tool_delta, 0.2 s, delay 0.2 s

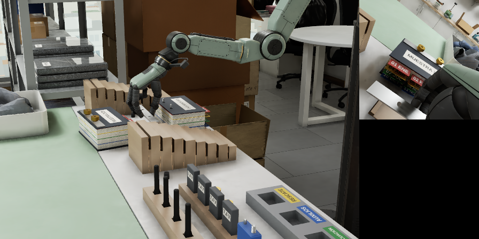R -121 513 1670, -2 100 -1, -94 -2 -34, 22, tips 19 34 148, 30 75 150, 9 75 149, -13 48 72. Base. Camera 583, 0 31 95, 100 1 0

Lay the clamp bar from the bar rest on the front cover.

R501477449500500500486t501510497i499495499m500496498r500502496 B500500500
